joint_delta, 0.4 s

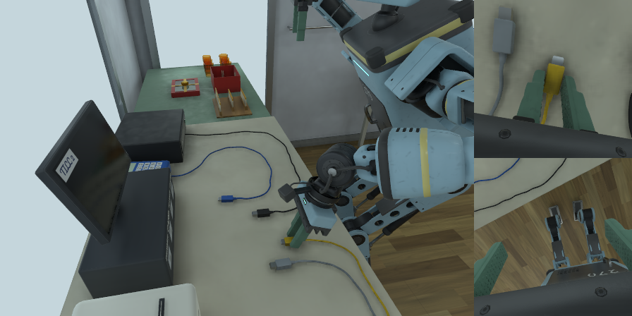R joints 159 3 -81 79 -53 106 -96, 386 48 370, 0 0 -100, 0 -100 0, 110. L joints 61 102 -48 123 77 -55 40, 410 500 18, 33 6 -94, 15 -99 -1, 20. Torso joints 355. Camera 492 940 528, 8 -83 -56, -100 -7 -3

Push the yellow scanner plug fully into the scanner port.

L505500511501510487496480
